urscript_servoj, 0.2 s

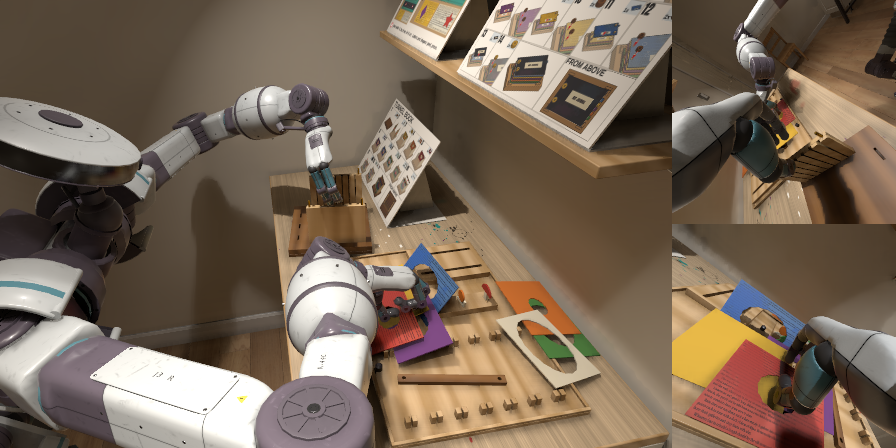R joints 134 37 -106 125 34 -83 96, 733 -30 41, 29 -6 -95, 96 1 29, 11, tips 24 37 134, 26 81 135, 9 54 93. L joints 112 76 -58 115 122 -73 -64, 623 294 187, 29 -11 -95, 13 99 -8, 38, tips 22 -29 153, 30 -87 155, 6 -87 154. Torso joints 285. Base. Camera 501 -715 746, 11 83 -54, 99 -16 -5
servoj([2.3339, 0.6376, -1.8446, 2.1735, 0.5952, -1.4419, 1.6787]) # right
rq_move(232) # right
set_thumb([0.024, 0.037, 0.134]) # right
set_index([0.026, 0.081, 0.135]) # right
set_middle([0.009, 0.054, 0.093]) # right
servoj([1.9532, 1.3191, -1.0107, 2.0049, 2.1281, -1.2686, -1.1112]) # left
rq_move(174) # left
set_thumb([0.022, -0.029, 0.153]) # left
set_index([0.030, -0.087, 0.155]) # left
set_middle([0.006, -0.087, 0.154]) # left
set_torso([0.285])
set_base([0.000, 0.000, 0.0000])

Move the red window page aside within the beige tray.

rq_move(255) # right
set_thumb([0.025, 0.041, 0.132]) # right
set_index([0.027, 0.075, 0.133]) # right
set_middle([0.009, 0.053, 0.089]) # right
rq_move(175) # left
